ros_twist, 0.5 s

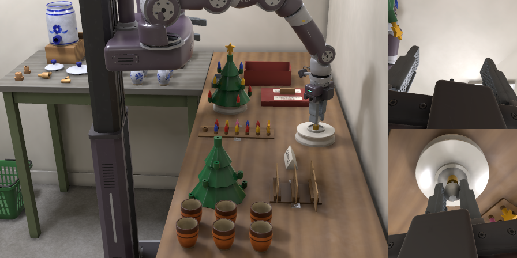R 555 -79 78, -1 0 -100, -78 -62 0, 23. L 180 383 267, 96 -26 -7, 27 91 32, 94. Base. Camera 152 -1692 805, 0 91 -42, 100 -1 -3

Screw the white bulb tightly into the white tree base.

right_twist: {linear: {x: 0.001, y: -0.001, z: -0.001}, angular: {x: -0.01, y: 0.00, z: -1.84}}
right_gripper: {position: 0.019}
left_twist: {linear: {x: 0.000, y: 0.000, z: 0.000}, angular: {x: 0.00, y: 0.00, z: 0.00}}
left_gripper: {position: 0.094}
cmd_vel: {linear: {x: 0.000, y: 0.000}, angular: {z: 0.000}}
